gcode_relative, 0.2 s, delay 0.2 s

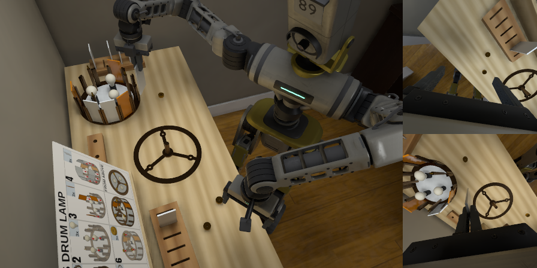R 216 -511 301, 0 1 -100, -36 93 1, 5. L 440 49 246, 0 0 -100, 0 -100 0, 110. Base. Camera 741 76 969, -50 -30 -81, -55 83 4

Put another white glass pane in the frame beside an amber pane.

T1 G91 G1 X-8.0 Y-29.9 Z-29.1 A0.1 B-0.2 C0.4 S0.0
